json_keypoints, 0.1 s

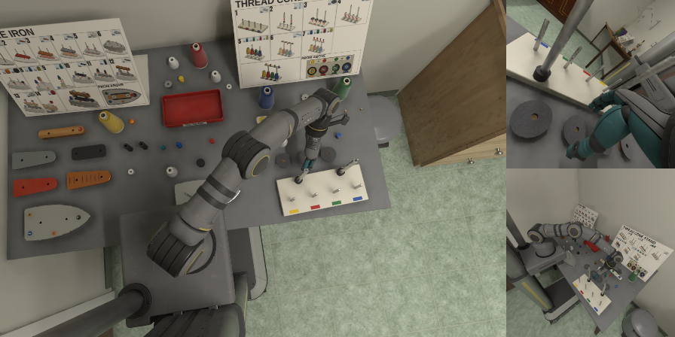R 283 -393 46, 0 0 -100, -92 40 0, 70, tips 13 -2 104, 17 80 105, 4 80 105. Base. Camera 60 -174 1095, 19 -3 -98, -15 -99 0
{"arm": {"points": [283.5, -392.5, 166.2, 324.0, -410.8, 46.1, 241.9, -375.1, 46.3], "thumb": [12.9, -1.9, 104.2], "index": [17.5, 80.2, 105.3], "middle": [3.5, 80.3, 105.1]}, "base": [0.0, 0.0, 0.000]}

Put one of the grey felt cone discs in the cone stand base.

{"arm": {"points": [282.6, -393.3, 160.8, 324.2, -411.1, 40.9, 241.6, -375.3, 40.7], "thumb": [13.2, -2.2, 104.1], "index": [17.4, 79.6, 105.2], "middle": [3.1, 79.9, 105.0]}, "base": [0.0, 0.2, 0.000]}
